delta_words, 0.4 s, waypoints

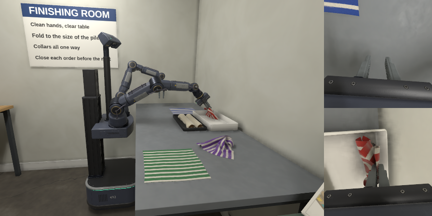R 394 308 1386, 66 74 10, 73 -67 11, 3. L -2 299 1824, 0 100 0, -99 0 -15, 32. Base. Camera 401, 0 22 97, 100 -1 0

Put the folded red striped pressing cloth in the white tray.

R left 25 down 27 near 4 tipnear 1 tipleft 8 open 2 B500500500
